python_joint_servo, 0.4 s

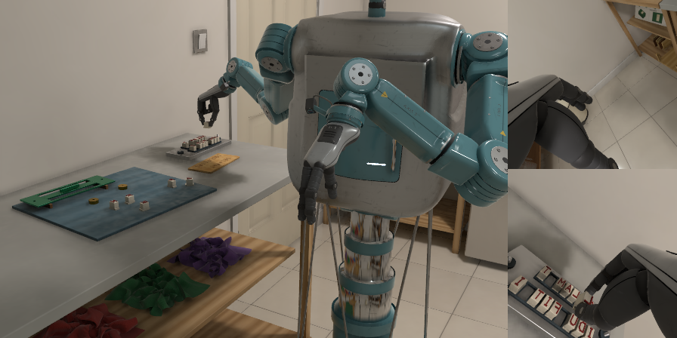R joints -40 16 128 72 50 -75 -27, -286 -687 950, 6 -7 -100, -3 -100 6, 6, tips 16 32 124, 15 61 126, 7 45 62. L joints 58 15 -53 116 24 -112 61, 469 56 1047, 0 0 -100, -100 0 0, 96, tips 15 12 123, 21 -106 124, 4 -106 125. Torso joints 356. Base. Camera 1331 414 1406, -83 -47 -31, -49 87 0
right.servo_j([-0.694, 0.274, 2.227, 1.248, 0.873, -1.310, -0.469])
right.gripper.move(0.006)
right.move_thumb(0.016, 0.032, 0.124)
right.move_index(0.015, 0.061, 0.126)
right.move_middle(0.007, 0.045, 0.062)
left.servo_j([1.019, 0.267, -0.920, 2.028, 0.418, -1.961, 1.056])
left.gripper.move(0.096)
left.move_thumb(0.015, 0.012, 0.123)
left.move_index(0.021, -0.106, 0.124)
left.move_middle(0.004, -0.106, 0.125)
torso.move(0.356)
base.move(0.000, 0.000, 0.000)

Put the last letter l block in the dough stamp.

right.servo_j([-0.683, 0.231, 2.195, 1.147, 1.017, -1.177, -0.565])
right.gripper.move(0.000)
right.move_thumb(0.016, 0.045, 0.120)
right.move_index(0.017, 0.048, 0.122)
left.servo_j([1.018, 0.267, -0.921, 2.027, 0.417, -1.960, 1.056])
